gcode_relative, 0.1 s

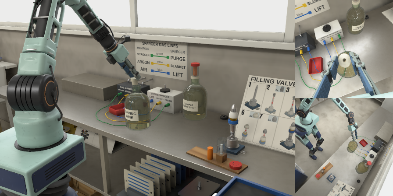R 684 58 1091, 56 -23 -79, -36 -93 1, 35. Camera -556 -679 1445, 84 45 -31, 46 -89 -4

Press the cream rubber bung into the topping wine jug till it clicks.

G91 G1 X1.3 Y-0.5 Z-5.8 A-0.3 B0.1 C0.4 S25.6
